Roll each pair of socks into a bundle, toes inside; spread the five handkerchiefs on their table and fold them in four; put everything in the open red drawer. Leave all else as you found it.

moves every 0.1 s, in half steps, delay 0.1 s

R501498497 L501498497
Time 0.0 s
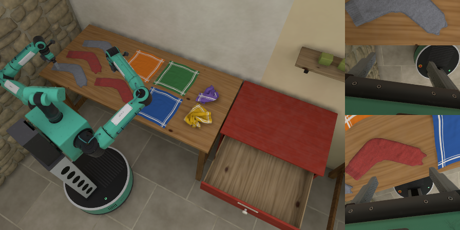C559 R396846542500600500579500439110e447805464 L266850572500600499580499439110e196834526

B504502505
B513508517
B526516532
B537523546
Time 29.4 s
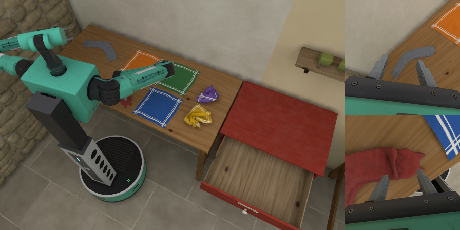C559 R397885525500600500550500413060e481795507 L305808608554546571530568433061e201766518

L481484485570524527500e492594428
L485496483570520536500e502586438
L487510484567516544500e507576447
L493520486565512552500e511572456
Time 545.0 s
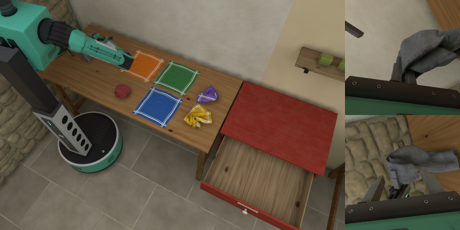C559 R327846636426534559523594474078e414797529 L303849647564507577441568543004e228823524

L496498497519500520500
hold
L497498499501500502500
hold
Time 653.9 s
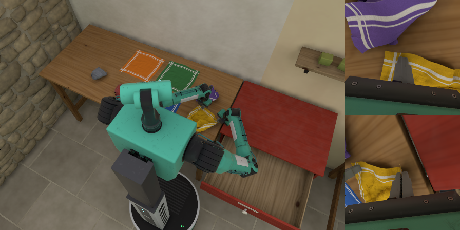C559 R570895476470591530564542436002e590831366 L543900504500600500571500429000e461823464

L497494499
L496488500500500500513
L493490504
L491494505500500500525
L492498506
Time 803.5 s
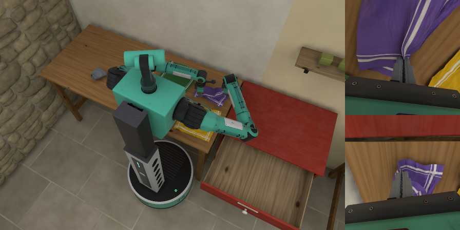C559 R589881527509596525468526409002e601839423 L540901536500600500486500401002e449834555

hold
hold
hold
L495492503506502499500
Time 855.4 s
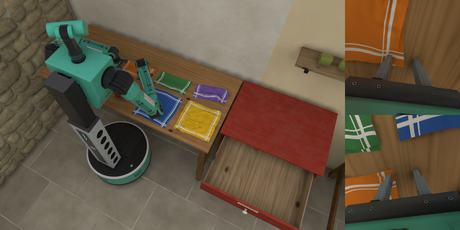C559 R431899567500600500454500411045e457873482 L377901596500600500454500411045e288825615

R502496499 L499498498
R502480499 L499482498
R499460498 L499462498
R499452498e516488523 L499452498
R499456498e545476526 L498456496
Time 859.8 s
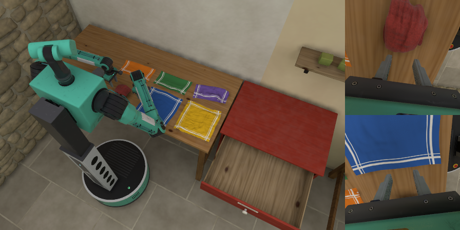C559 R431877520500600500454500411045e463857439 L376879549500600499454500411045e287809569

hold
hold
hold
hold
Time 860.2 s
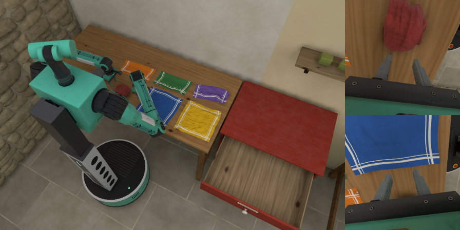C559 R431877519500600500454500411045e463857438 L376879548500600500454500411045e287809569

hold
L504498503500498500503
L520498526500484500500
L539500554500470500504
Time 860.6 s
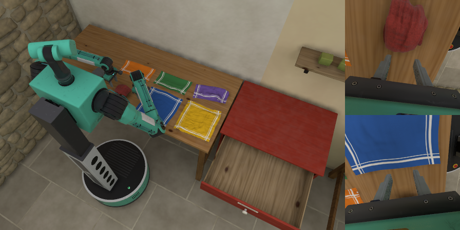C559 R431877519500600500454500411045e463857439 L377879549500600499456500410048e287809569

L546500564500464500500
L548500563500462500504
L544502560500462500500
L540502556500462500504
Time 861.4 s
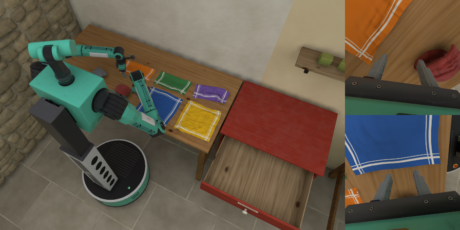C559 R431877519500600500454500411045e463857439 L395881575500600499511499401064e302812570

L532506544500462500500
L530508541500462500504
L526508538502464499500
L523510536502464499504
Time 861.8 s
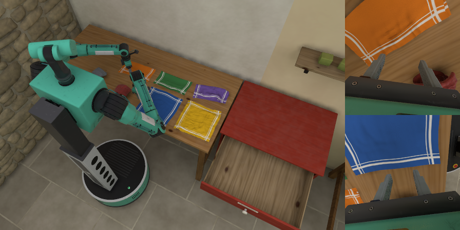C559 R431877519500600500454500411045e463857439 L401882584500600499535499407072e311813570

L523510531502462499500
L522510529500462500504
L518510527500462500500
L515512524500464500504
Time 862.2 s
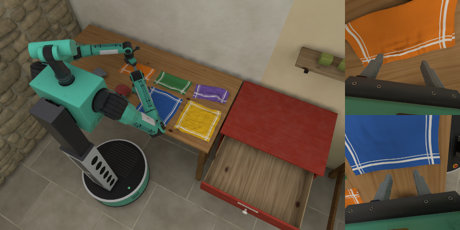C559 R431877519500600500454500411045e463857439 L406885592500600499560500420080e318815568

L511514521500464500500
L512514519502464499500e527502495
L508516516503470501500
L507520514500478500500
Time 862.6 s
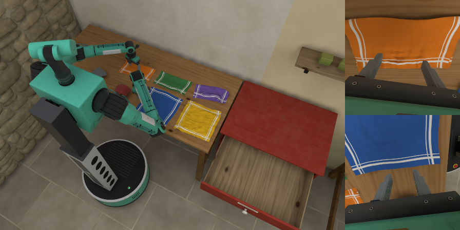C559 R431877519500600500454500411045e463857438 L409889597500600500580500440084e323816567

L505526511500482500500
L504528507500484500500
L504518503500490500500
hold
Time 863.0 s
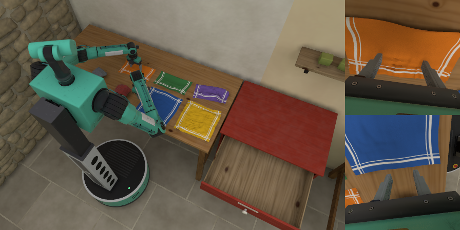C559 R431877519500600500454500411045e463857438 L411894600500600499588500453084e327818565

L499496498502500499500
hold
hold
L499506498
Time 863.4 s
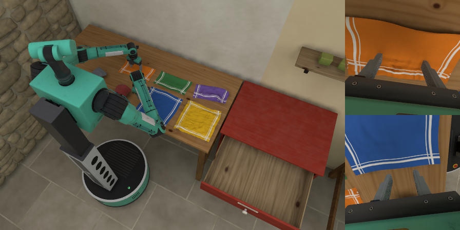C559 R431877519500600500454500411045e463857438 L411895600500600500589500455084e328818565

L499516498
L499518498
L499518498
L499518498
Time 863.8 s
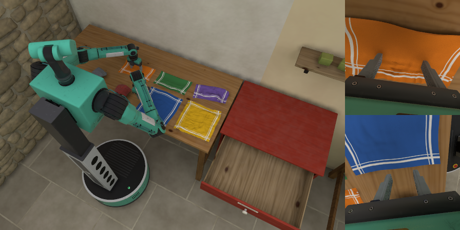C559 R431877519500600500454500411045e463857438 L411898600500600500589500454084e328819564

L499516498
L499508498
hold
hold
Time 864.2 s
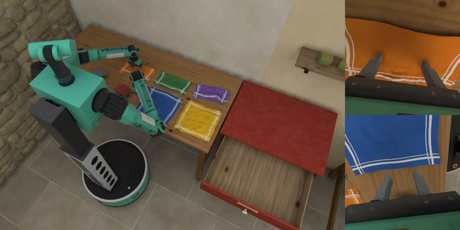C559 R431877519500600500454500411045e463857439 L411901600500600500589500454084e330820563

L480502508
L461502520
L451502527
L453502526
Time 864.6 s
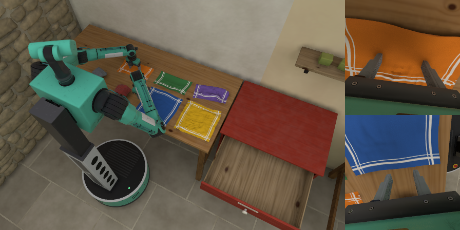C559 R431877519500600500454500411045e463857439 L406901603500600500589501454084e327820563

L453502526
L452502525e471494508
L452502525e471492508
L453502526
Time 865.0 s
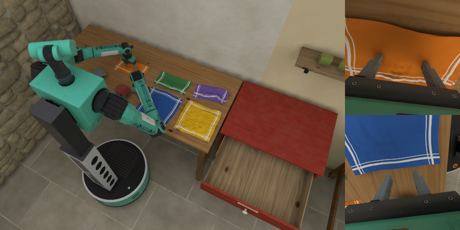C559 R431877519500600500454500411045e463857438 L397901608499600500589501454084e319820565

L453502526
L453502526
L454502524
L452502525
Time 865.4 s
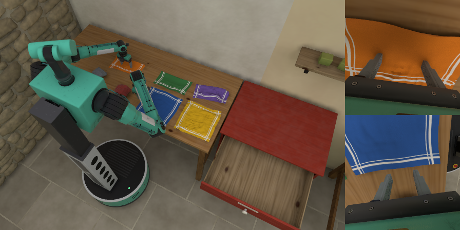C559 R431877519500600500454500411045e463857438 L387901614499600500589501454084e313819566

L453502526
L453502526
L454502524
L452502525
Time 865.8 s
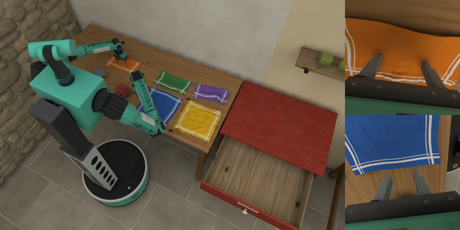C559 R431877519500600500454500411045e463857438 L378901620499600500589501454084e307818567

L452502525
L455502523e484492504
L473502514
L488502504
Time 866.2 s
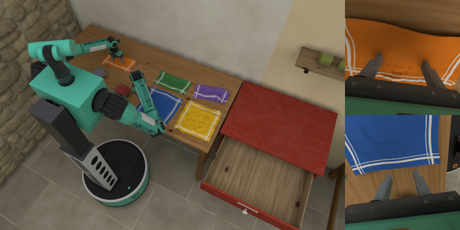C559 R431877519500600500454500411045e463857438 L369901625499600500589501454084e302817567

hold
L497502499
L494502501
L476502515499504498500
L456502529499508498500
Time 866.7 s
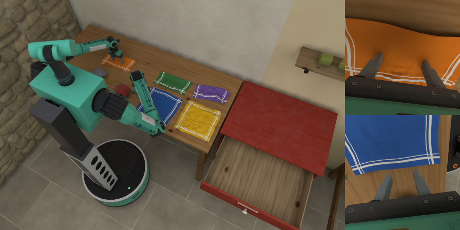C559 R431877519500600500454500411045e463857439 L368901626499600500589501454084e301816568

L447502536499508498500
L447504536500508500500
L450504534500510500500
L451504532499510498500
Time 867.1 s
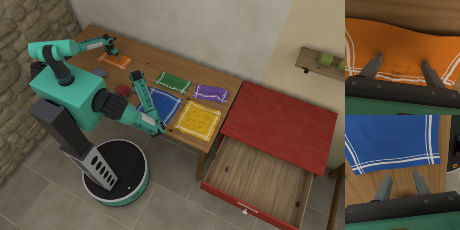C559 R431877519500600500454500411045e463857439 L358901633499600500586501449084e299815568

L453504531499510498500
L455504530499510498500
L457504526499508498500
L460504523500508500500
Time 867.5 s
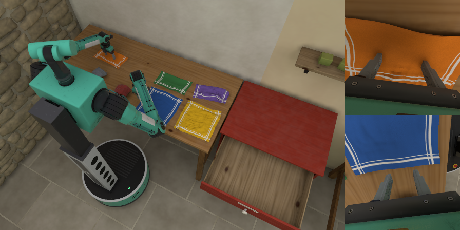C559 R431877519500600500454500411045e463857438 L349901640500600500582500443084e298814568

L464504521500510500500
L467504519499512498500
L470504515499518498500
L471504513499528498500
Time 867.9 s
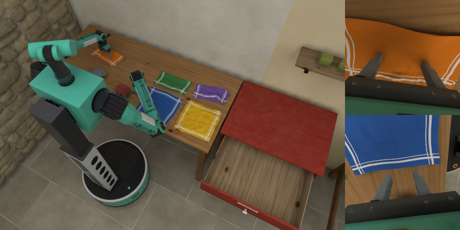C559 R431877519500600500454500411045e463857439 L341901645499600500577501437084e298813569

L471504513499532498500
L472504515499532498500
L473504514500534500500
L474506511500534500500
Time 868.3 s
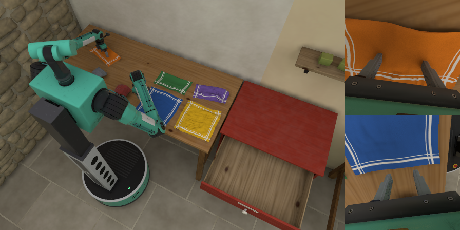C559 R431877519500600500454500411045e463857439 L335901649500600500562500421084e299812569

L474504511499534498500
L476504510499534498500
L480506508499532498500
L480506506499532498500
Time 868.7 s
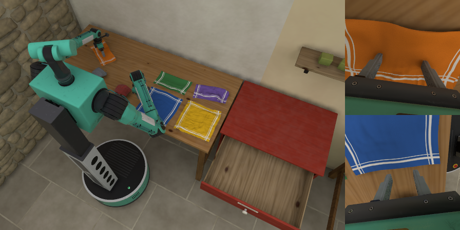C559 R431877519500600500454500411045e463857439 L330901652500600500540500408084e301811570

L484506504500534500500
L486506503500534500500
L487506500500534500500
L488506499500534500500
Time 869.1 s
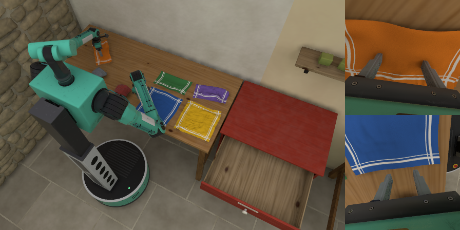C559 R431877519500600500454500411045e463857439 L327901654500600500517500401084e304811570

L490506494500534500500
L492506488500530500500e487500500
L494506488500520500500e489500501
hold
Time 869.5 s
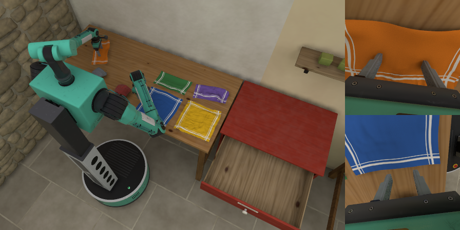C559 R431877519500600500454500411045e463857439 L326901654500600500495500400084e302810571

hold
hold
L492506484500514500500
L485504474500528500500
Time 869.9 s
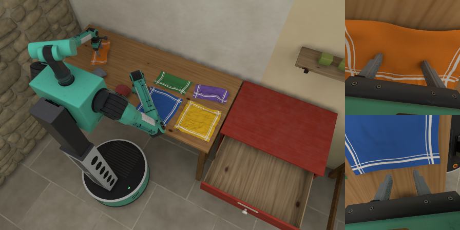C559 R431877519500600500454500411045e463857439 L325901654500600500489500401084e301810571

L478504466500532500500
L478504462500532500500
L477504460500532500500
L480504461500532500500
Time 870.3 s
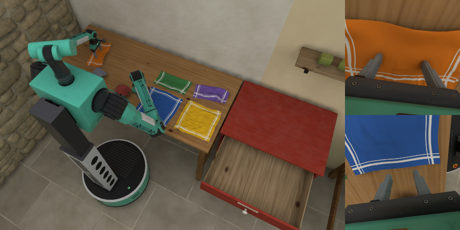C559 R431877519500600500454500411045e463857439 L322901648500600500468500405084e288811568

L481504463500520500500
L481504463
L480504461
L482504460e460494487
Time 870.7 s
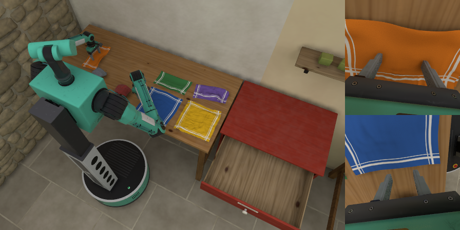C559 R431877519500600500454500411045e463857439 L318901641499600500455500411084e276810565

L481504458
L479504459
L478504457
L479504455
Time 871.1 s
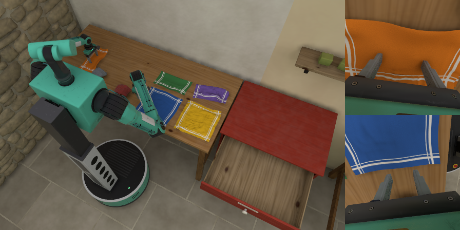C559 R431877519500600500454500411045e463857439 L314901633500600500455500411084e267808562

L479504455
L476504454
L475504452
L475504452
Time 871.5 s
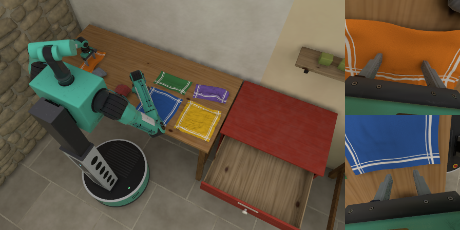C559 R431877519500600500454500411045e463857439 L310901624500600500455500411084e258807558

L476504449
L475504447
L474504446
L472504445
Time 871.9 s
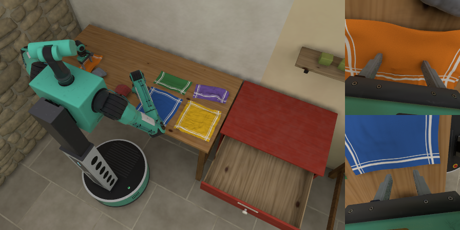C559 R431877519500600500454500411045e463857439 L305901616500600500455500411084e249804553

L472504445
L472504445e467476479
L472504440
L472504440
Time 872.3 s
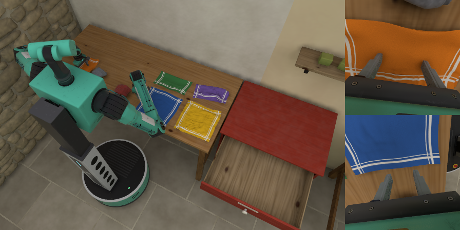C559 R431877519500600500454500411045e463857439 L299901604500600500455500411084e241799548

L471504439
L470504437
L469504435
L471504439
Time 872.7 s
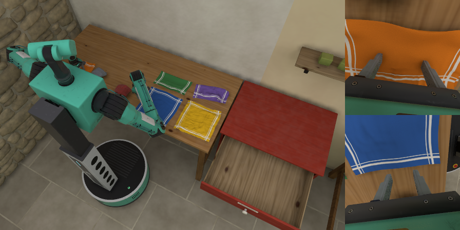C559 R431877519500600500454500411045e463857439 L293901591500600500455500411084e234793542

L480504461
hold
L499504494
hold
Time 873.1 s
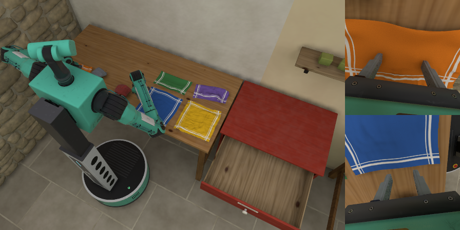C559 R431877519500600500454500411045e463857439 L289901584500600500454500411084e230790539

hold
L498504492500498500500
L495504489500494500500
L493504486500494500500
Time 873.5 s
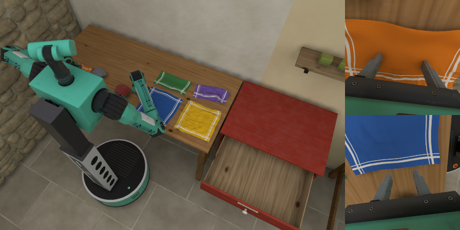C559 R431877519500600500454500411045e463857439 L289901584500600500455500411084e230789539

L493504486500494500500
L494504488500494500500
L494502488500494500500
hold
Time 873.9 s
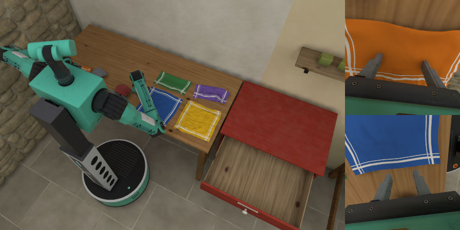C559 R431877519500600500454500411045e463857439 L287901582500600500459500409084e229788538

hold
hold
hold
L500482496500500500496
L500460496500500500490
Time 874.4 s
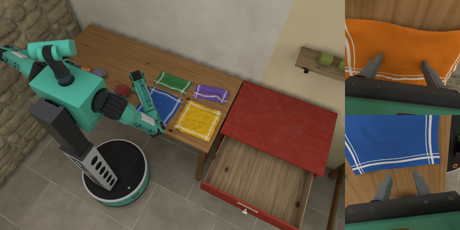C559 R431877519500600500454500411045e463857439 L287901581500600500460500408084e228788537

L503446496500500500497
L504446495
L505450497500500500497
L505458497500500500493
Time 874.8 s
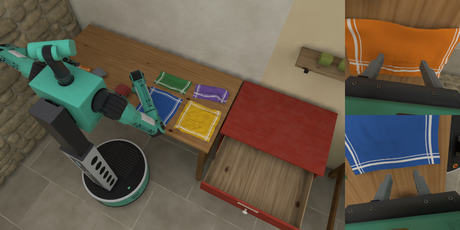C559 R431877519500600500454500411045e463857439 L287891581500600500461500408077e226783535

L507466496
L508474498
L508482498
L510488497502500499496
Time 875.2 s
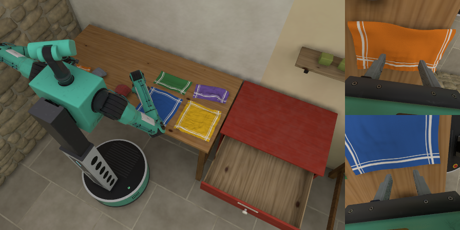C559 R431877519500600500454500411045e463857439 L288884581500600500461500408070e225779534

R502500499 L513490495
R503500501 L518492495500502500500
R504498503 L524492494
R504498503500500500497 L527492495500502500496
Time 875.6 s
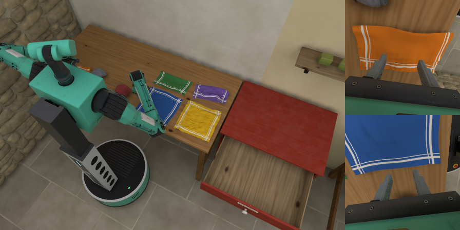C559 R431877519500600500454500411045e463857439 L291882580500600500460500408066e225780535

R505498504e509494509 L530492493
R505500504e516490510 L533492494
R506500504 L538490494
R505500504 L539490493500502500495
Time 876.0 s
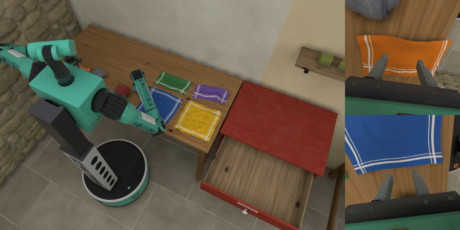C559 R432877521500600500454500411042e465856440 L298881580500600500459500409062e227783537

R506498508 L544492493
R506498508 L546494492
R507498510 L550494492
R507498510 L554494491501502502496e531524529
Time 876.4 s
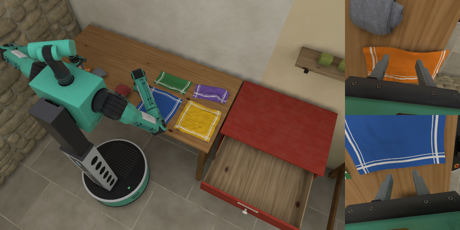C559 R433877523500600500454500411042e466855442 L307879579500600500459500409057e230787540

R507500510e511492512 L556494491
R510500511e518488513 L561494491500502500500
R511498512e514490513 L564494490
R509498513 L565494491500502500496
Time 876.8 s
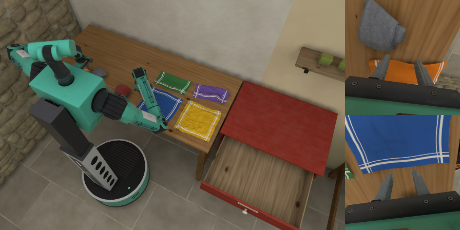C559 R435877525500600500454500411042e468854444 L319879578500600500457500410053e237793546

R509498513 L569494490
R509498513 L571494489
R512498514 L575496489
R513498516500500500497 L578496489502502499496
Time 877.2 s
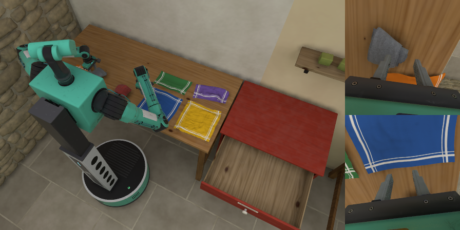C559 R437877529500600500454500411042e468853447 L334878576500600500457500410049e247801553

R511498517 L580496490
R511498517 L582496489
R513498516 L586496488
R514500518 L588496487500502500495
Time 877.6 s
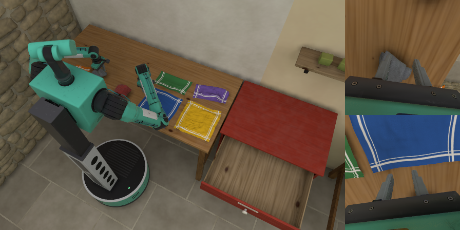C559 R439876533500600500454500411039e469852450 L350877574500600500456500410045e261809559

R512498519 L590496488
R512498519 L592498487
R513498520 L595498487
R512498519 L590496488500502500500
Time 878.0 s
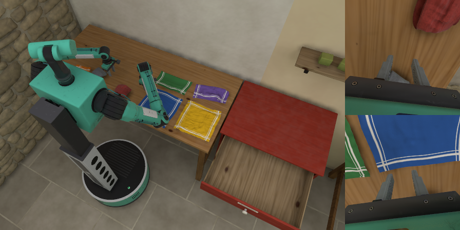C559 R442876538500600500454500411039e469850453 L372877572500600500455500411040e280815564

R507498510 L556496491
L518498495502500499497
L499498498502500499497
hold
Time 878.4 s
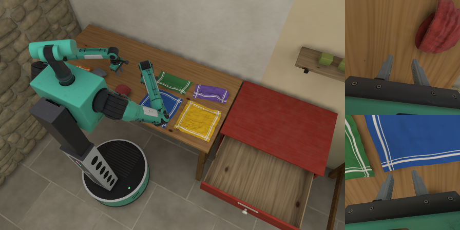C559 R444877541500600499454499411039e469849455 L385877571499600500454499411040e292818565

hold
hold
R502498499
hold
